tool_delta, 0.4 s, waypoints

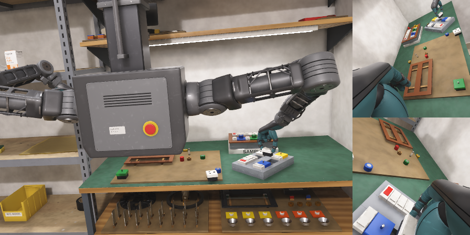R 369 433 1226, -1 100 1, -65 -1 76, 25, tips 15 19 124, 15 74 126, 6 45 63, -10 44 55. L -488 209 1311, -1 100 1, -92 0 -40, 96, tips 15 12 123, 21 -106 124, 4 -106 125, -13 -107 122. Base. Camera 538, -2 21 98, 100 8 0

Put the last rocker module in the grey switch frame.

R498497517500500501485t502518496i502482496m500500500r500500500 L500500500 B500500500
